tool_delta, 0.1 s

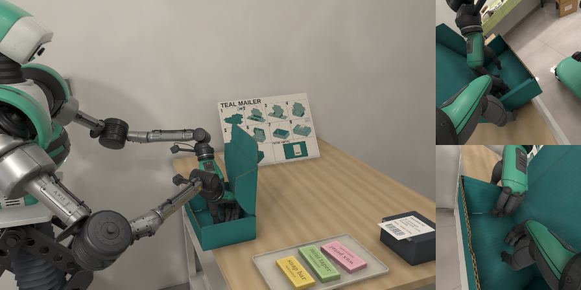R -22 608 957, 1 100 0, 47 0 88, 19, tips 15 31 123, 21 64 124, 4 65 124, -12 68 122, -27 69 109. L -68 599 1081, -3 100 4, -29 -5 96, 41, tips 16 -23 124, 21 -78 126, 4 -79 125, -12 -78 122, -28 -77 109. Base. Camera 624, -2 35 94, 100 5 0

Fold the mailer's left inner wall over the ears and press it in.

R500498510501500500503t500499501i500501501m500501500r500500500l500500500 L498503501499500500493t500497499i500506499m500503500r500501500l500503500 B500500500
